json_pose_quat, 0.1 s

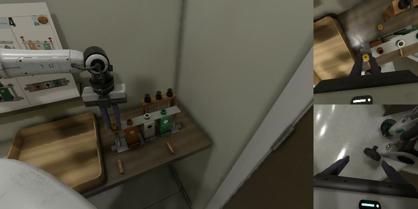R -136 -317 484, 2 35 -94, 89 42 18, 128. L 385 390 942, 1 0 -100, 66 -75 0, 25. Base. Head 32 40. Camera 142 45 1370, 65 41 -64, 53 -85 0
{"right": {"position": [-0.136, -0.317, 0.484], "rotation": [0.086, -0.513, -0.839, -0.157], "gripper": 0.128}, "left": {"position": [0.385, 0.390, 0.942], "rotation": [0.000, 0.935, 0.354, 0.003], "gripper": 0.025}, "base": [0.000, 0.000, 0.000], "head": [0.560, 0.699]}

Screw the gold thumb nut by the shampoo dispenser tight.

{"left": {"position": [0.384, 0.390, 0.942], "rotation": [0.002, 0.990, 0.139, -0.002], "gripper": 0.000}}
